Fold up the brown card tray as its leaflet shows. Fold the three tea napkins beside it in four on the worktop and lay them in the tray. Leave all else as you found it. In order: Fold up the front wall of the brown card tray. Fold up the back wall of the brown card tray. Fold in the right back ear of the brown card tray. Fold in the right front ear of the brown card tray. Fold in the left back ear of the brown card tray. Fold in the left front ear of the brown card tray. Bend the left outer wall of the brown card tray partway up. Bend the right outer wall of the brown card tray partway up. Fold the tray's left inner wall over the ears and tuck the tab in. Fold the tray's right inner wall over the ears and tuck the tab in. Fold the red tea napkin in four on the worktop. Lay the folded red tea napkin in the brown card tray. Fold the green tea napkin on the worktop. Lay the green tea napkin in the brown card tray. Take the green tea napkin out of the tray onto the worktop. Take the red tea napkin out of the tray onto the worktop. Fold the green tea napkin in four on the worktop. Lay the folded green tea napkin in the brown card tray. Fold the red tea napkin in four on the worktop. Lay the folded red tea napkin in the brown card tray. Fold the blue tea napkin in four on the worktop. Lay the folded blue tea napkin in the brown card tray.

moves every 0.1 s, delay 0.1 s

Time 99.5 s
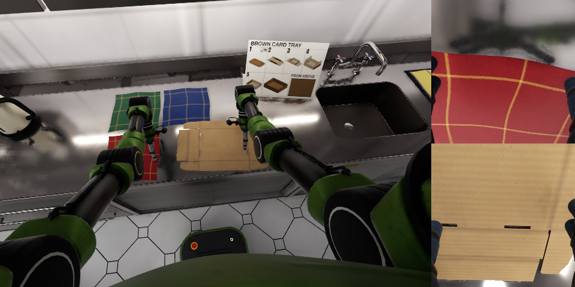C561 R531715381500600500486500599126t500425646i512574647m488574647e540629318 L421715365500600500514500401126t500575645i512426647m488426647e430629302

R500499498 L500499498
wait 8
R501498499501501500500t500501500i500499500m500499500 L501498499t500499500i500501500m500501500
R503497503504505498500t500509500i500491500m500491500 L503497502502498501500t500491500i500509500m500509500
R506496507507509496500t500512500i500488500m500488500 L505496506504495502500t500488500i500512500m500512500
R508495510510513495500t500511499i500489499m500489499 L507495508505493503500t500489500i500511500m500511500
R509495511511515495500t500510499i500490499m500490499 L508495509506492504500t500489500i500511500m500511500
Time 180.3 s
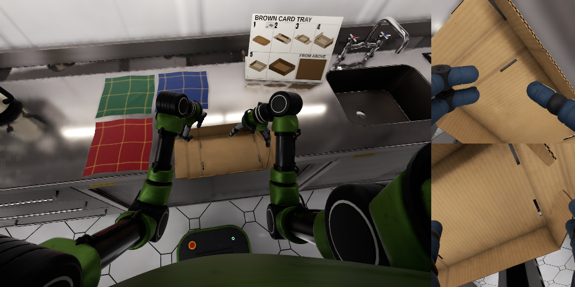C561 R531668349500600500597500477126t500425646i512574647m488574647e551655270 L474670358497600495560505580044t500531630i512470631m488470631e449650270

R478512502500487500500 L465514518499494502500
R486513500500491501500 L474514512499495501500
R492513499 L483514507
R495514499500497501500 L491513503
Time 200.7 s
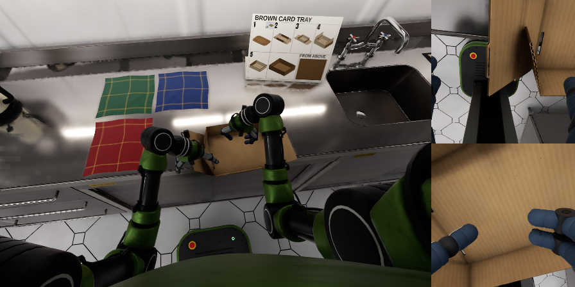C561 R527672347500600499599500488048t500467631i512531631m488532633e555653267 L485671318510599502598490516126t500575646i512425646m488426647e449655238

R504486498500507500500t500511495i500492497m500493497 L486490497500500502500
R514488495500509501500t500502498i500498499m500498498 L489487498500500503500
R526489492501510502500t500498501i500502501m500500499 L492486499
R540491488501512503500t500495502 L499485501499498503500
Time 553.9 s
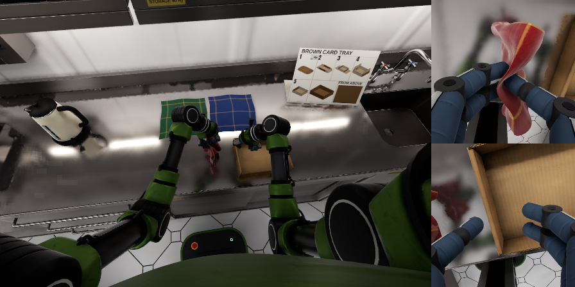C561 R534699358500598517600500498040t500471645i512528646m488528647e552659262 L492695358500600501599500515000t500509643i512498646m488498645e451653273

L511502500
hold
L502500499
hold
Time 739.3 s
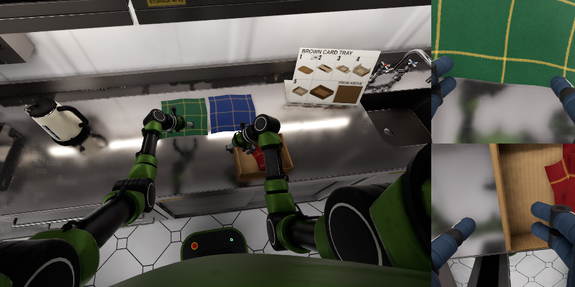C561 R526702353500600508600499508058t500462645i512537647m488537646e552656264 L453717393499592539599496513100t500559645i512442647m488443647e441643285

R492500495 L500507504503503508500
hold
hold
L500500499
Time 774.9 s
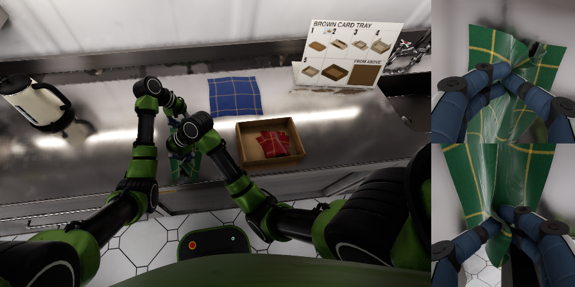C561 R469676329499600504599500514000t500491644i512502647m488502645e539654268 L461677370499600500598501519000t500509644i512499646m488498646e444643283

R501470499e499471502 L500470499e500470502
R501470499e499471501 L501471499e500470502
R501470499e499471501 L501471499e500470502
R500471499e499471501 L501471499e500470502
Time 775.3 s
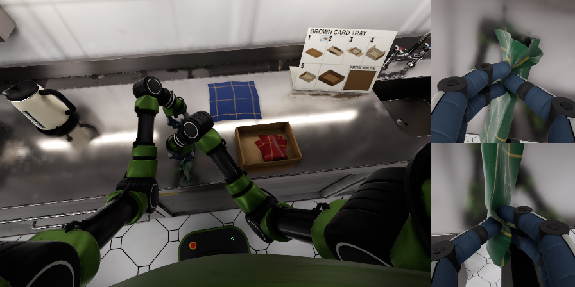C561 R468677331499600504599500514000t500491644i512502647m488502645e537655270 L459678372499600500598501519000t500509644i512499646m488498646e442645285

R500472499e499471501 L500471499e500470501
R500474498e500471500 L500473499e500470501
R500478498e501472499 L500478499e500472500
R501486498e501480499 L500486499e500480500
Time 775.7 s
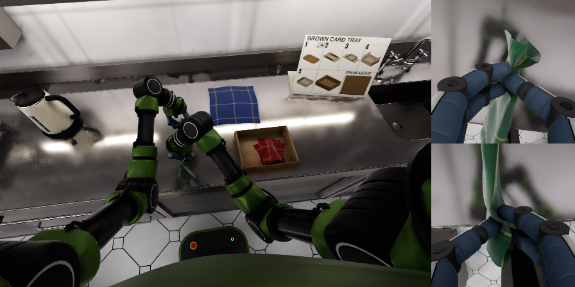C562 R471676329499600504599500514000t500491644i512502647m488502645e540654268 L462677370499600500598501519000t500509644i512499646m488498646e445643283

hold
hold
hold
hold
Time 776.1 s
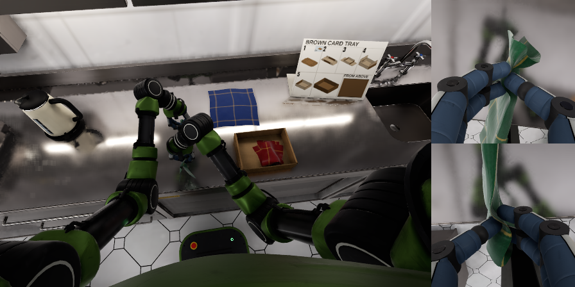C561 R472678331499600503599500515000t500491644i512502647m488502645e542653271 L463679372499600500598501520000t500509644i512499646m488498646e447643285

R500499499
Re500495500 L501499499e500494501
Re502489499 Le500489500
Re503483497 Le500483498
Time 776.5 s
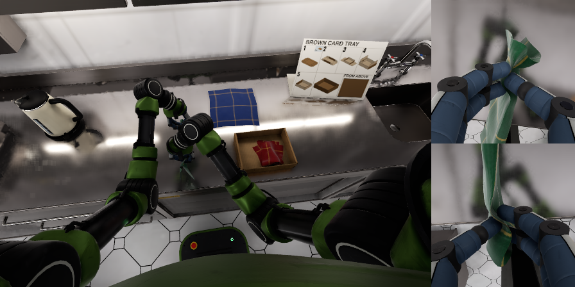C561 R472678331499600503599500515000t500491644i512502647m488502645e542653270 L463679372499600500598501520000t500509644i512499646m488498646e447643285

Re504479496 Le500480498
Re504478496 Le500478498
Re504477496 Le500477498
Re503479497 L500499499e500479498
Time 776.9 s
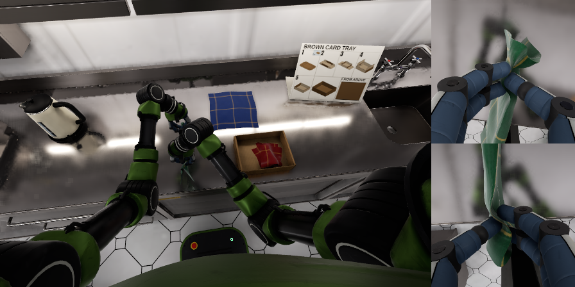C561 R465688331500600503599500516000t500491644i512502647m488502645e537658269 L456689372499600499598501520000t500509644i512499646m488498646e441648283

R501499499e502482498 Le500482499
Re501488499 L500498499
hold
hold
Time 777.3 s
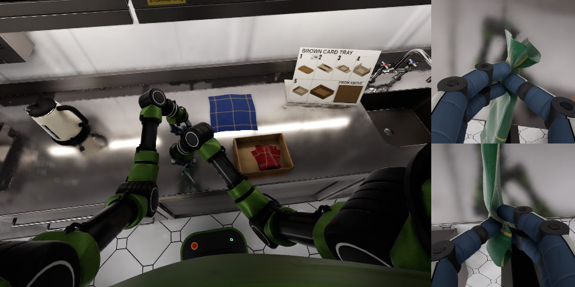C562 R466688329500600503599500515000t500491644i512502647m488502645e538652265 L457690370499600500598501520000t500509644i512499646m488498646e441642280

hold
hold
R501499496498494500500 L498498496500496500500
R501500494496488500500 L495497493500492500500
R502501492496485501500 L492497490500490500500
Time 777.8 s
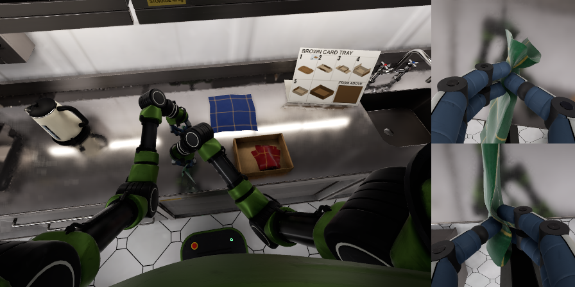C561 R468691331499600503598500518000t500491644i512502647m488502645e541655269 L458692372499600499598501522000t500509644i512499646m488498646e443645283

R502501491497486502500 L490498488500490501500
R503500490498488502500 L489499487500490502500
R503499489499489503500 L488499486499489503500
R503500489499489503500 L487500484499488503500
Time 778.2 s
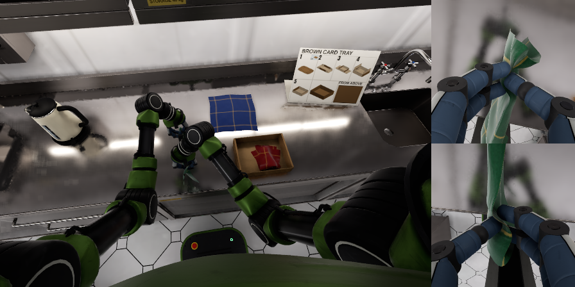C561 R469692329498600499595502532000t500491644i512502647m488502645e540654270 L455692369498600499595502532000t500509644i512499646m488498646e442647278

R504500489499488504500 L486500484499487504500
R504501490498487504500 L486501483498487504500
R504501490497486504500 L486500483498487505500
R504501491497486505500 L486501482497486505500
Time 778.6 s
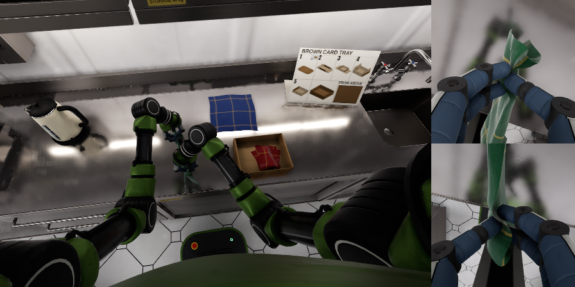C561 R469692326494600497589507544000t500491644i512503647m488502645e541655269 L451692364494600497589506545000t500509644i512499646m488498646e442650273

R504501492497486505500 L486501483497486506500
R504501493497486506500 L486501483497486506500
R504502494496486505500 L487501484496486506500
R504502495496487505500 L488501485496487506500
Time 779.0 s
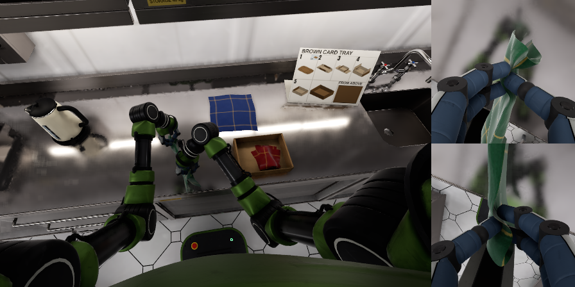C561 R470693324489599493581513557000t500491644i512503647m488502645e542655269 L446693359490599492581513557000t500509644i512499646m488498646e442651268

R504502496495488505500 L489503486496488506500
R504502497495489506500 L491503488496489506500
R503502498495490506500 L492503489496490505500
R503503499496491505500 L493502490496491505500
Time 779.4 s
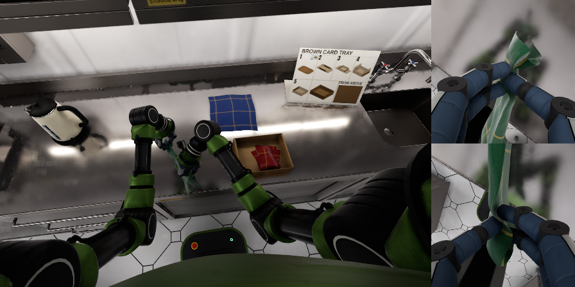C561 R471693323485598486572521566000t500491644i512503647m488502645e541654271 L443694355485598486572520566000t500509644i512499646m488498646e442652266

R503503499496492504500 L494502491496492505500
R503503499496493504500 L495502492496493504500
R502502499496493503500 L496503493496494504500
hold
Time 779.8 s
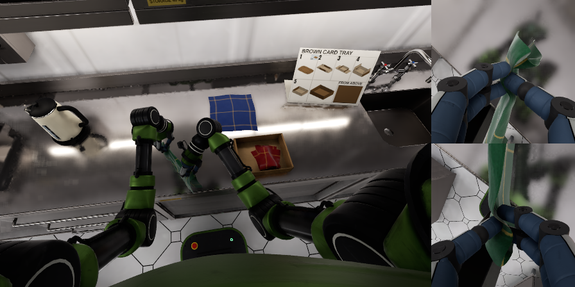C561 R472695323482596480565527571000t500491644i512503647m488502645e541654274 L441694352482596481565526571000t500509644i512499646m488498646e443652265

L499501497
R501500499 L500500498499499501500
L500499499
hold
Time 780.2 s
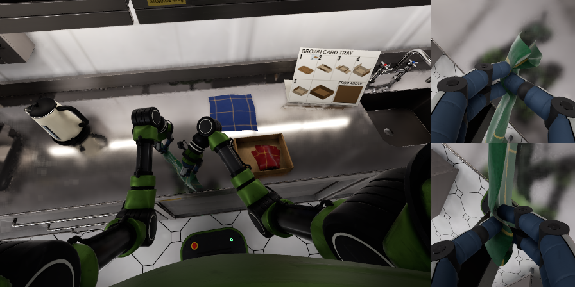C561 R472695323481596478563529572000t500491644i512503647m488502645e540653275 L440695351481596478562529573000t500509644i512499646m488498646e443652265

hold
hold
hold
hold
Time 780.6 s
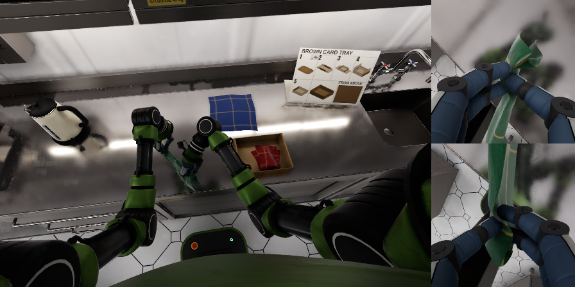C561 R472695323481596478563529572000t500491644i512503647m488502645e540653275 L440695351481596478562529573000t500509644i512499646m488498646e443652265

hold
R503502500 L502502501500501500500
R505505502501501501500 L504505503
R507508504 L506507505
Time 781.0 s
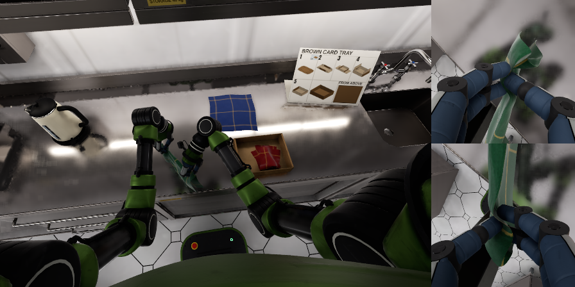C561 R472695323481596478563529572000t500491644i512503647m488502645e540653275 L440695351481596478562529572000t500509644i512499646m488498646e443652265

R508509505 L507508506
R509509506500500500500 L507508506
R509510507 L507509507
R510510508 L508509508
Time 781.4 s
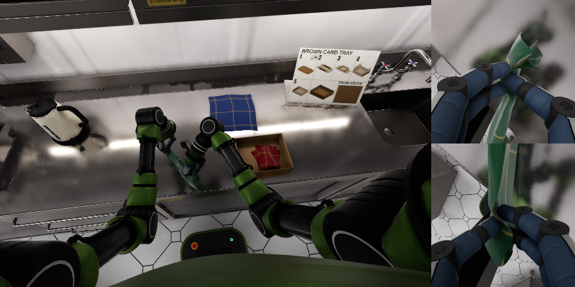C561 R474698325480596478563530572000t500491644i512503647m488502645e541653275 L442698353481596478563530572000t500509644i512499646m488498646e443652267

R510510508 L509510508
R511511508 L510510509
R512511509 L511511510
R513511510 L512511511
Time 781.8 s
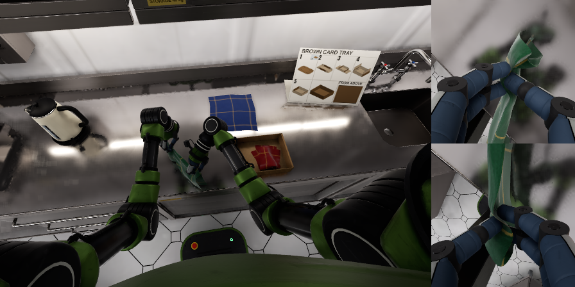C561 R477701328480596478563530572000t500491644i512503647m488502645e541653276 L445701356481595477563530572000t500509644i512499646m488498646e444651269

R514511512 L514511512
R515512513 L515511513
R516512514 L515512514
R516513514 L516512515
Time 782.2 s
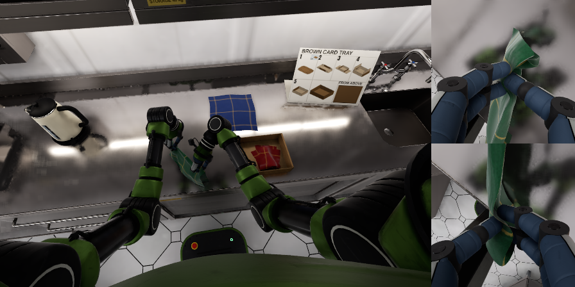C561 R481705332480595478563530572000t500491644i512503647m488502645e541653279 L449705360481595477563530572000t500509644i512499646m488498645e445650272

R517513514 L516513515
R517514514 L516513515
R517514514 L516514514
R516514514501500499500 L515514514
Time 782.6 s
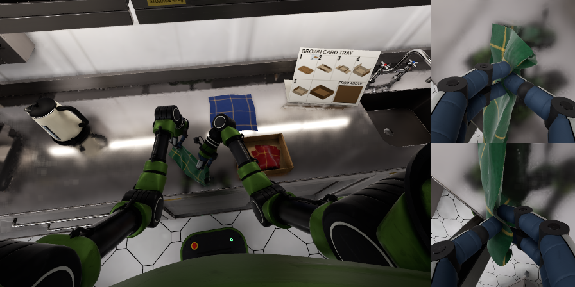C561 R486709336480595478563530572000t500491644i512503647m488502645e541652281 L454709365481595477563530572000t500509644i512499646m488498645e446648277

R516515514 L515514514501500499500
R516515513 L514514514
R515515513501500499500 L514515513502500499500
R514515512502500499500 L513514512
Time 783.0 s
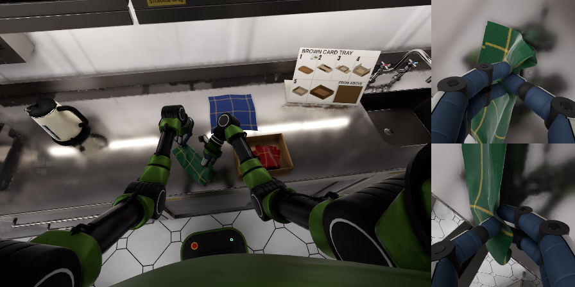C561 R490714341481596478563529572000t500491644i512503647m488502645e541651285 L458714369481596478563529572000t500509644i512499646m488498645e448645283

R514514512 L513514511502500499500
R513514511 L512512511
R513513511501500499500 L511512510
R512512509501500498500 L510511510501500499500
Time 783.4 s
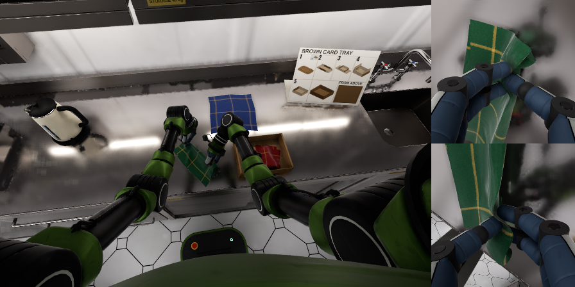C561 R494718345481596479563528572000t500491644i512503647m488502645e542650288 L462719373482596479563528572000t500509644i512499646m488498646e450642287

R511511509 L510511509
R510510508 L509510508502500499500
R509510508502500499500 L509509507
R509509507 L508508507502499499500
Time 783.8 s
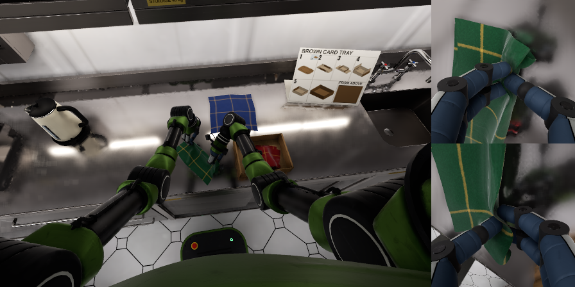C561 R498722348482596480564527572000t500491644i512503647m488502645e542648292 L465722376483596480564527572000t500509644i512499646m488498646e451639292

R508508506 L508508507
R508508506501500499500 L507508506
R507508505 L506507506501500499500
R506506504501500498500 L504505504
